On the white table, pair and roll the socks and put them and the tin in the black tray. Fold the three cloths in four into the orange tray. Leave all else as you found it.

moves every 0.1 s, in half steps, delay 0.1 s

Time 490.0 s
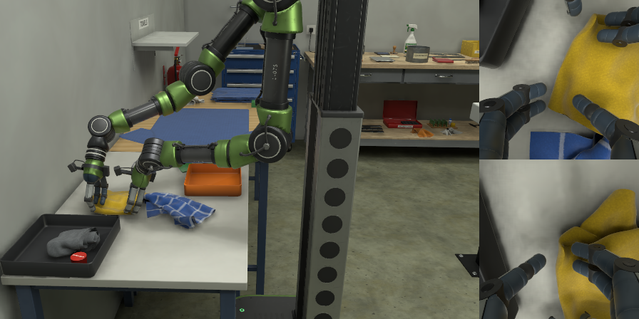C522 R388660561493600500511500599030t500476645i512523646m488523647e468570608 L416661560463593501476489596031t500525645i512477647m488477647e522592520

R502464528500504500500 L504476496
R501462542 L506476496
R503464556498506500500 L510474490498502496500
R503464562498508500500 L514472484498502492500
R503464568500508500500 L520470478498502488500
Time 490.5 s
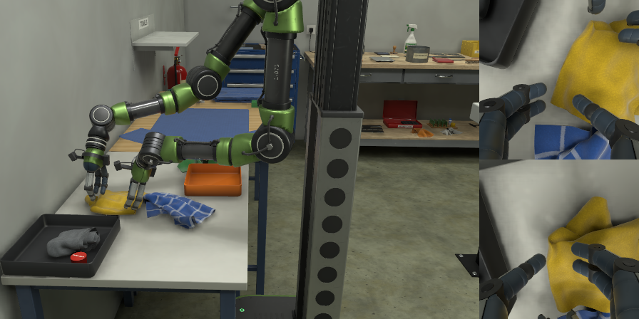C522 R388653567493600500513501599030t500476645i512523646m488523647e473575612 L416656559463593501476490596030t500525645i512477647m488477647e524592520

R503464568500508500500 L524468474498502486500
R503468568500506500500 L528468472498504486500
R505472570500506500500 L528468470498504486500
R509480570500506498500 L527470468498504484500
R509484572500506496500 L525472466498504484500
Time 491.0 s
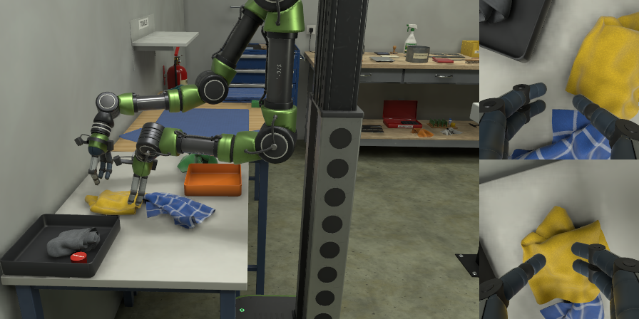C522 R388645583493600500518502598030t500476645i512523646m488523647e480580621 L422649553473596500477493597030t500525645i512477647m488477647e526592519

R513490574500506496500 L523476464498504482500
R513492574500506496500 L523480462498504482500
R515494576500506494500 L521484458500504482500
R513494576500506494500 L523490456500506482500
R513492574500506494500 L521492454500506482500
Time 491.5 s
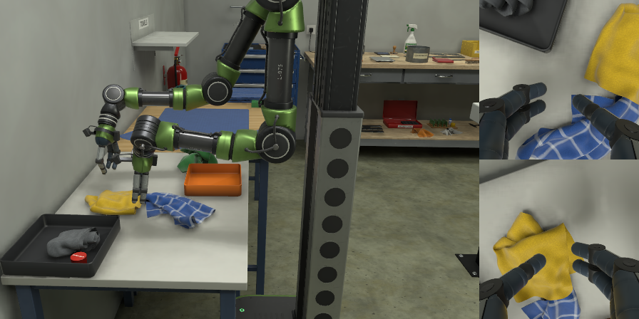C522 R391643599496600499523501597030t500476645i512523646m488523647e483582626 L427645544485599500480497598030t500525645i512477647m488477647e525592520

R513492572500506496500 L521492456498506482500
R513494566502506496500 L519492460498506482500
R513496558 L517492466498504484500
R509496540 L512494476
R506496524500502498500 L508496484498502494500
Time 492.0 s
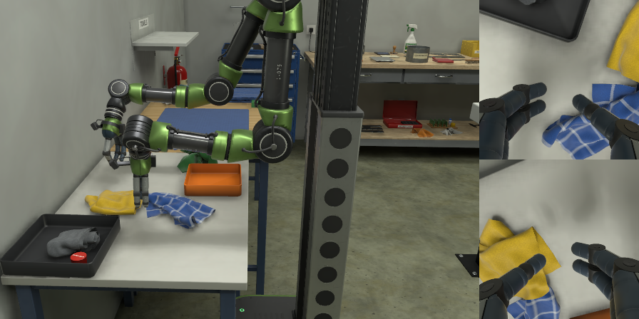C522 R393642613499600500527500596030t500476645i512523646m488523647e485583630 L431644536498600500484500599030t500525645i512477647m488477647e522592520

hold
R502498504
hold
hold
R504500498
R510500498
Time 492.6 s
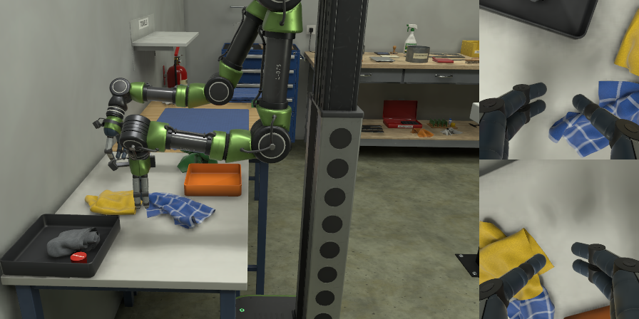C522 R393642615500600500528500596030t500476645i512523646m488523647e485583631 L432643534499600499484501599030t500525645i512477647m488477647e521592520

R522506494
R534510489500502500500
R548516485500504500500
R558518483500506500500
R564522481500506500500
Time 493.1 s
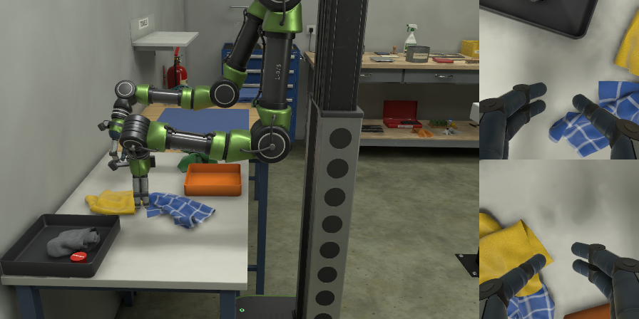C522 R399644613500600500529500596030t500476645i512523646m488523647e489585630 L431643534499600499484501599030t500525645i512477647m488477647e521592520

R564522479500506500500
R562522473
R559522469500506500500
R555522465
R553522463500506500500
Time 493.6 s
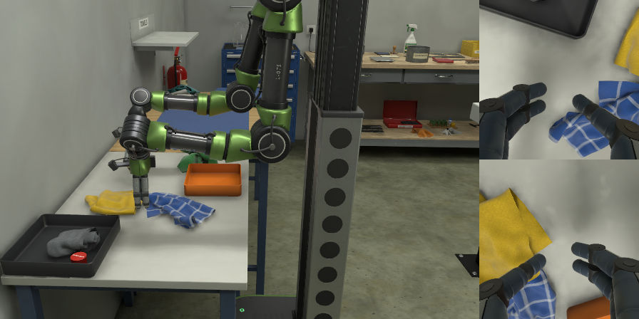C522 R412649608500600500533500594030t500476645i512523646m488523647e503589629 L432643534499600499484501599030t500525645i512477647m488477647e521592520

R547520463
R541518467500504500500
R528512478
R518508486
hold
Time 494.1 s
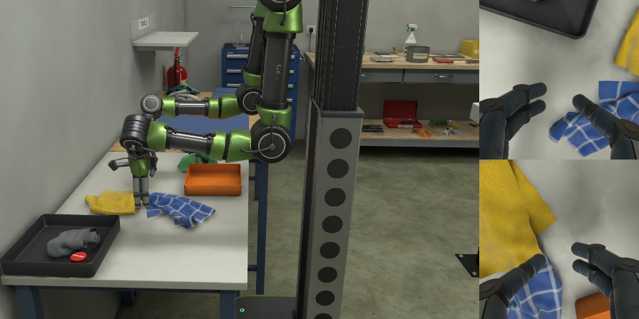C522 R420653601500600500535500594030t500476645i512523646m488523647e512591629 L432643534499600499484501599030t500525645i512477647m488477647e521592520

hold
hold
R502498500
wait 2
R504500498
R506500496
R512502488
R518506480500498500500
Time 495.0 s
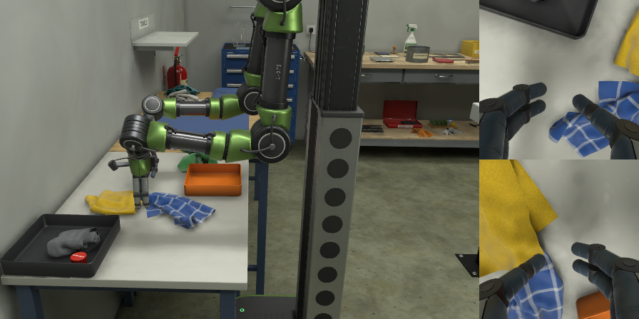C522 R421654600500600500535500594030t500476645i512523646m488523647e513591629 L432643534499600499484501599030t500525645i512477647m488477647e521592520

R526510472
R531512467500496500500
R533512463
R533514463500496500500
R529518468
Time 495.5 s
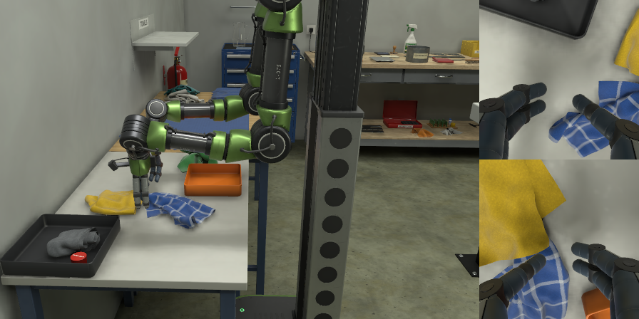C522 R426656595500600500534500594030t500476645i512523646m488523647e516591629 L432643534499600499484501599030t500525645i512477647m488477647e521592520

R524522474
R520526478
R516528480
R514526484
R510522488
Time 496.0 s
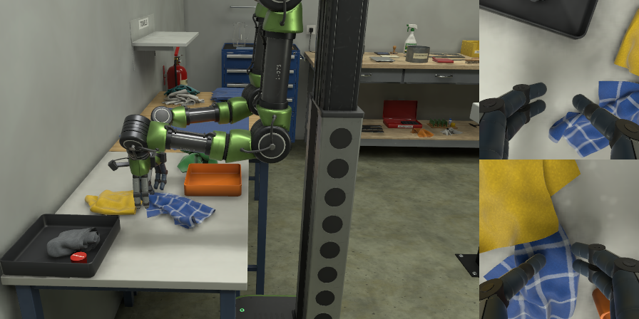C522 R431661589500600500533500595030t500476645i512523646m488523647e518592629 L432643534499600499484501599030t500525645i512477647m488477647e521592520

R508516492
R506508494
hold
hold
R502500500
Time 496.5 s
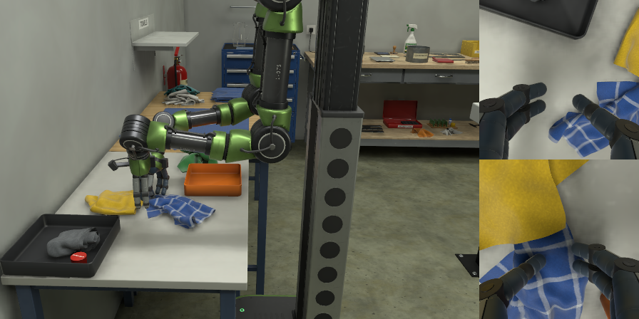C522 R432664587500600500533500595030t500476645i512523646m488523647e519592629 L432643534499600499484501599030t500525645i512477647m488477647e521592520

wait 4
R502500500
R502502500
hold
hold
R502502502
hold
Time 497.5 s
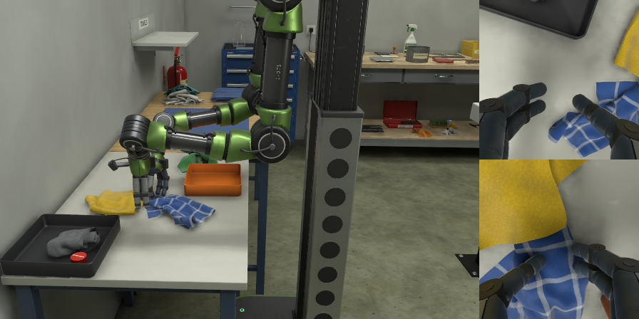C522 R432664587500600500533500595030t500476645i512523646m488523647e519592629 L432643534499600499484501599030t500525645i512477647m488477647e521592520

hold
hold
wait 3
L504498498
Rt500501500 L504498492
L508500478
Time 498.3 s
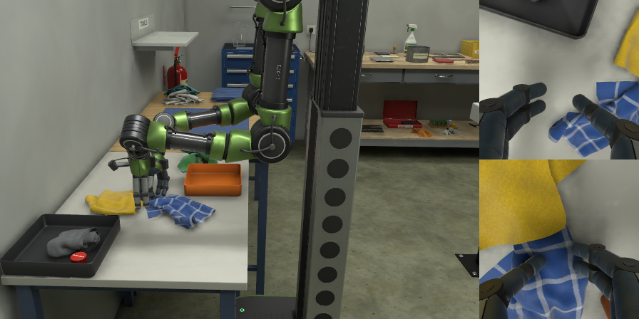C522 R432665587500600500533500595030t500476645i512523646m488523647e519592629 L432643534499600499484501599030t500525645i512477647m488477647e521592520

L509500464
L513500448502500498500
Rt500500501 L515500436
L517500430
L517500430
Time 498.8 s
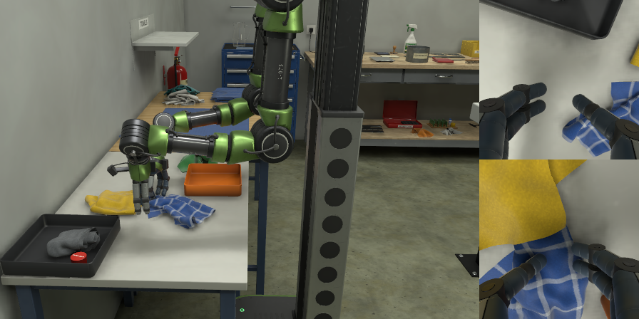C522 R432665587500600500533500595030t500476646i512523646m488523647e519592629 L434643525500600500484500599030t500525645i512477647m488477647e522592520

L515500436
Rt500499500 L513498446
L509498462
L508498476
hold
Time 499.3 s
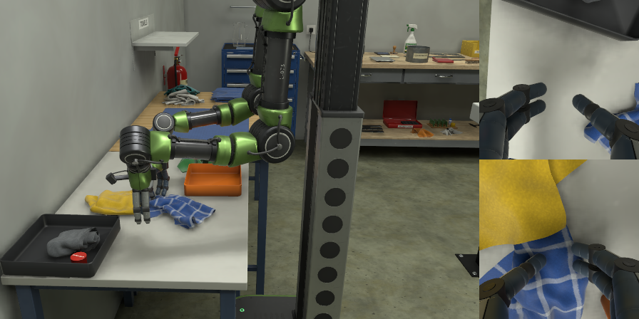C522 R432665587500600500533500595030t500476646i512523646m488523647e519592629 L436643513500600500484500599030t500525645i512477647m488477647e522592520

Rt500500499
hold
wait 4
R500500498
R502500496500502500500
R502500488500506500500
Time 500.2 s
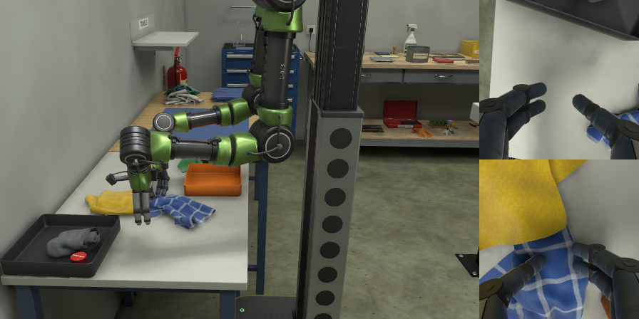C522 R432665587500600500533500595030t500476645i512523646m488523647e519592629 L437643512500600500484500599030t500525645i512477647m488477647e522592520

R504500480500510500500
R504500472500512500500
R505500466500516500500
R505502464500518502500t500500501
R505502462500518502500
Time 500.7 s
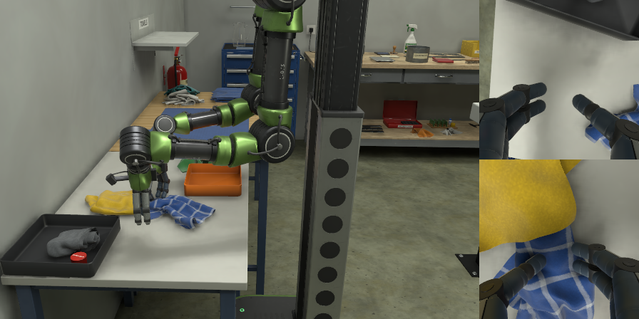C522 R432665582500600500540499591030t500476645i512523646m488523647e518592628 L436643512500600500484500599030t500525645i512477647m488477647e522592520

R505502462500518502500
R503500462498516500500
R503502462498514500500t500499500
R499500462500512500500
R499500462500510500500
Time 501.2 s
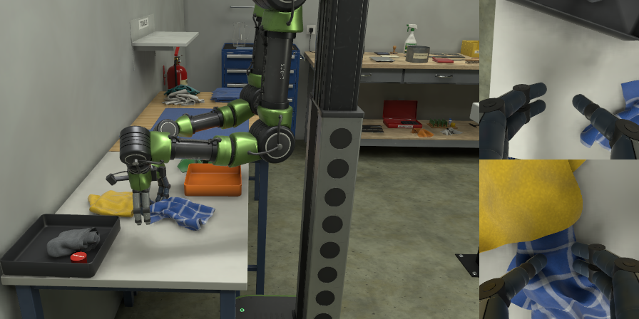C522 R433665573500600500551500586029t500477646i512523646m488523647e518591627 L437643512500600500484500599030t500525645i512477647m488477647e522592520

R497500462500508500500t500498500
R495500462500508500500
R497500462500508500500
R497500466t500498501
R498500472500506500500
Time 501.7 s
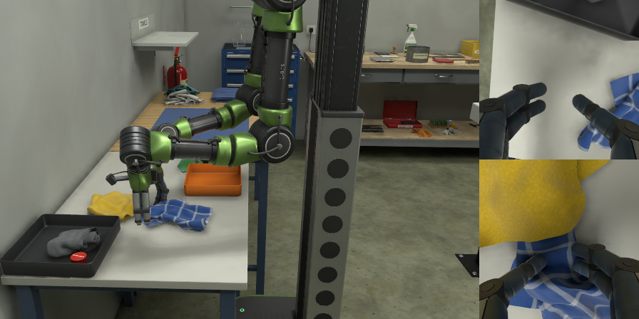C522 R432665565500600500557500582030t500476645i512523646m488523647e514591624 L436643512500600500484500599030t500525645i512477647m488477647e522592520

R500502480
hold
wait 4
R502500500t500497500
R502496500
R502488500t500497501
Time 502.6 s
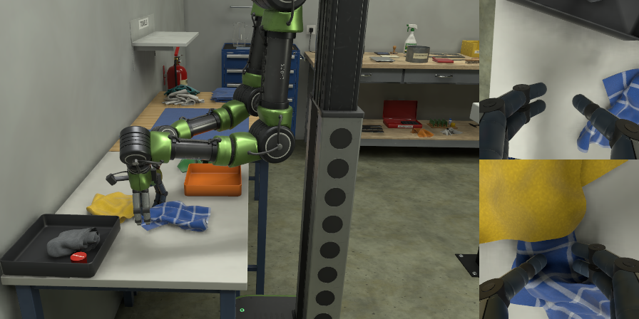C522 R432665562500600500559500581030t500476645i512523646m488523647e512591622 L437643512500600500484500599030t500525645i512477647m488477647e522592520

R500480502
R500472506m500499500
R498468514500498500500t500505498i500497499m500496499
R494468526500494502500t500502499i500500501m500499500
R491472540500488500500m500501500
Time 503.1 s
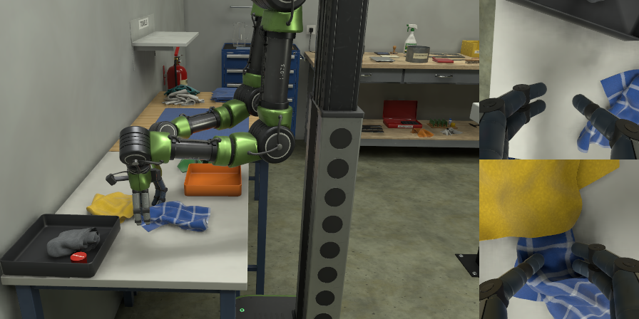C522 R431662562500600500558500581031t500474646i512523646m488522646e513591623 L436643512500600500484500599030t500525645i512477647m488477647e522592520

R489476554498486500500i500501501
R487480562498484500500
R485482568500484500500
R483480568500482500500
R485482568500482500500
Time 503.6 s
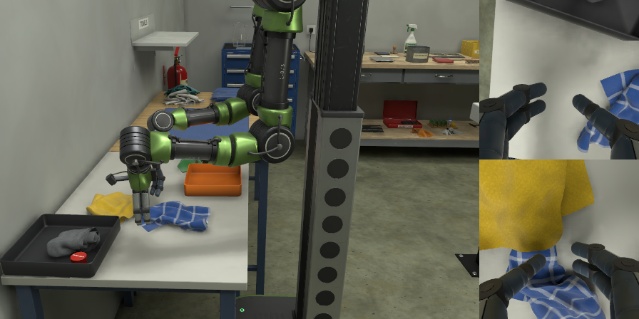C522 R429657573500600499550501587030t500476645i512523647m488523646e515591626 L436643512500600500484500599030t500525645i512477647m488477647e522592520

R483482568500482500500
R483488568500484500500
R481490568500486500500
R479496566500488500500
R477498566502490500500
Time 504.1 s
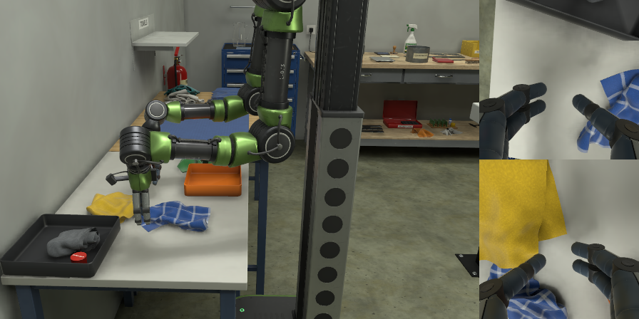C522 R425654588500600499539501592030t500476645i512523647m488523646e515591628 L436643512500600500484500599030t500525645i512477647m488477647e522592520

R479502560502492500500
R483502552502492500500
R489500536
R494500522
hold
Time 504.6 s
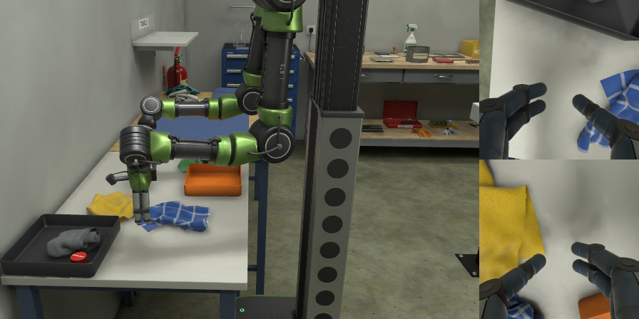C522 R420654600500600500533500594030t500476645i512523647m488523646e511591628 L436643512500600500484500599030t500525645i512477647m488477647e522592520

hold
hold
R502498498t500504500i500495499m500496500 L502500504500498500500t500496500i500504500m500505500
R502498496i500494499 L502502508t500495500i500505500m500506500
R504500486500502500500t500504500i500494500m500496500 L502506520500496500500t500495500i500505500
R506500476500504500500t500504500i500495500m500495500 L503508532500494500500t500495500i500505500m500506500
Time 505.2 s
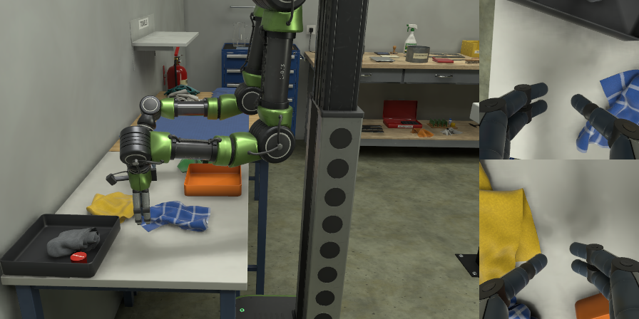C522 R420654600500600500533500595024t500479645i512519646m488520646e511591628 L436644513500600500484500599023t500521645i512480647m488481647e522592520

R507500466500508500500t500504500i500496500 L505512546500492500500t500495500i500505500m500506500
R509500460500510500500t500504500i500495500m500496500 L505516554500490502500t500495500i500505500m500506500
R509502456500510500500t500504500i500495500m500495500 L505518560500490502500t500495500i500505500m500505500
R509502454500510502500t500504500 L505518562502490502500t500495500i500505500
R509502454498510502500t500504500i500497500m500495500 L505518564502490500500t500495498i500504498m500505498
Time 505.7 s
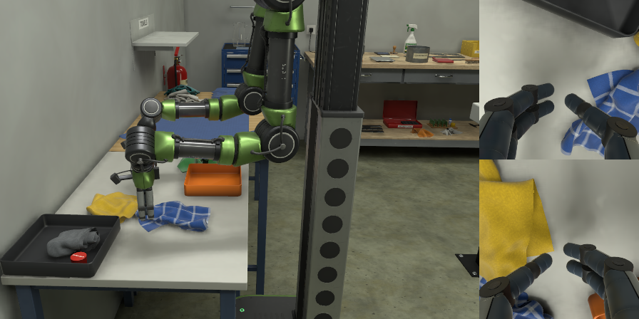C522 R421654594500600500537500593013t500484645i512513647m488515646e512591628 L437647521500600500478500598010t500515645i512486647m488488647e526592520

R509502454498510500500t500501500i500499500m500499500 L505518562502490500500t500498500i500502500m500501500
R509502454500510500500t500505498i500495498m500496498 L505520562500488500500i500501500
R509502452500510500500t500502500i500499500m500498500 L505520562500488502500
R509502456500508500500t500504499i500497499m500497499 L505520562500488502500
R509504458500508500500t500507497i500495498m500494498 L505518562502490502500
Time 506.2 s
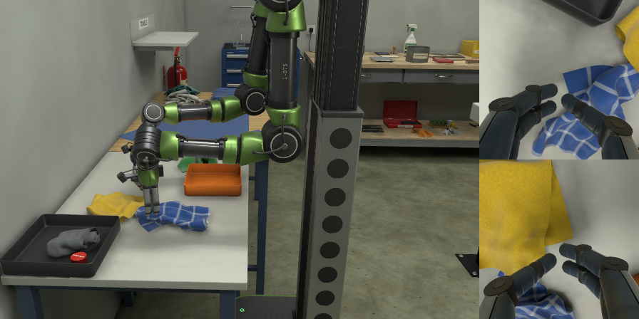C522 R423655583500600500545500589003t500489645i512509646m488510646e512591626 L437651536500600500469500595004t500511645i512490646m488490647e529591520

R507508466t500500501i500501501m500500501 L505518558502492502500
R506512472500504500500t500501500i500499500m500499500 L505522552500492500500
R504516480t500496503i500504502m500503502 L505526540
R504520484 L503528532
R504522488t500498501 L502528524
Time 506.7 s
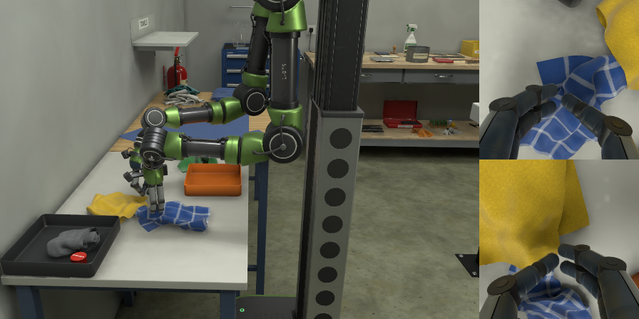C522 R424658576500600501548499588001t500490645i512508646m488508646e511591625 L438656547501600500464501593004t500511645i512490646m488490647e529591519

R504522490 L504528520502500502500
R504520490 L504526516
R504516492 L504524514
R502510494 L502516510
R502506496 L502510506
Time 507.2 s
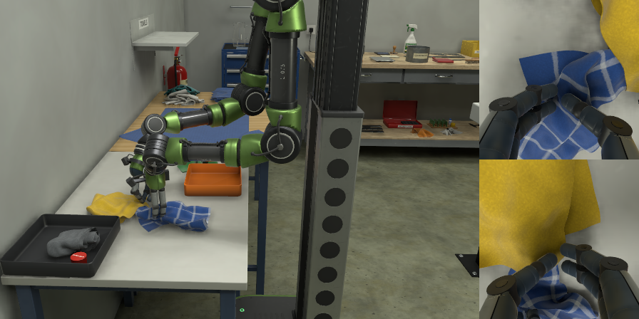C522 R424662574500600501548499588003t500489646i512510647m488509647e510590624 L438662551500600500464500593004t500511645i512490646m488490647e529592519

hold
hold
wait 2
L502500500
R502502500t500499500 L502502500
hold
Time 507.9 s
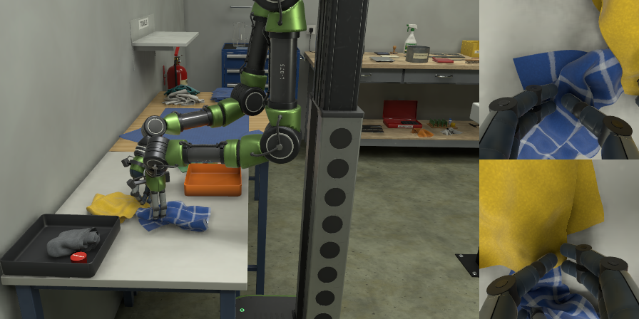C522 R424663573500600500548500588003t500489645i512510647m488509647e510590624 L438663551500600500464500593004t500511645i512490646m488490647e528592519

R502504500 L502502500
L502502500
R500502502 L502504500
R500502502
R502504500 L502504500
